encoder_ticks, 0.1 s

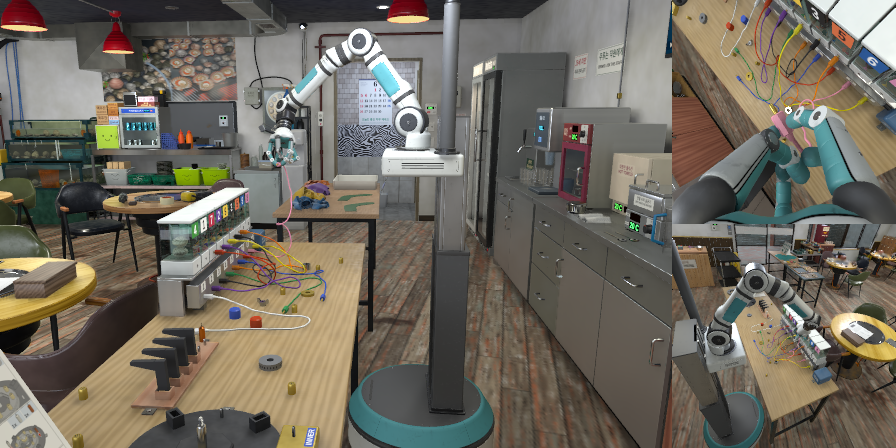R joints 13 27 105 37 61 66, 575 21 1229, 1 54 -84, -19 -83 -53, 38, tips 0 27 100, 14 -1 144, 16 22 108, -16 22 108, -13 0 144. Torso joints 919. Base. Camera 106 2040 1418, 12 -97 -21, -99 -12 -1
2192,2355,3242,2472,2741,2801,38,0,27,100,14,-1,144,16,22,108,-16,22,108,-13,0,144,919,0,0,2048

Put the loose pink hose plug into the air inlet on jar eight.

2214,2372,3218,2498,2710,2862,38,0,28,100,-1,0,135,15,22,109,-16,22,108,1,1,135,919,0,0,2048
